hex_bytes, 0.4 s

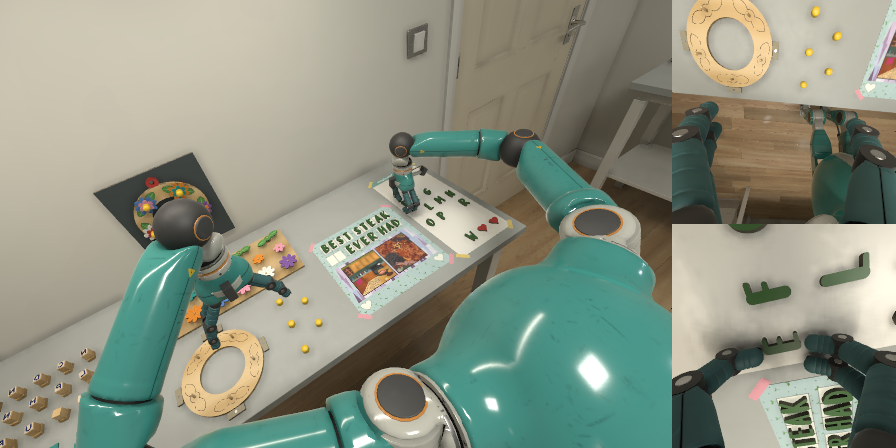R 112 716 789, 1 100 0, 37 -1 -93, 37, tips 0 -28 129, 12 26 131, -12 26 131. L -244 482 288, 1 100 0, 83 -1 56, 126, tips 0 75 145, 12 -74 147, -12 -74 147. Base. Camera 717, -12 69 71, 99 17 0

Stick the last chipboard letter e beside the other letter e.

800800800800800800CA98008437F98007BA8018007BE801800800800800800800000800800800800800800800800800800800800
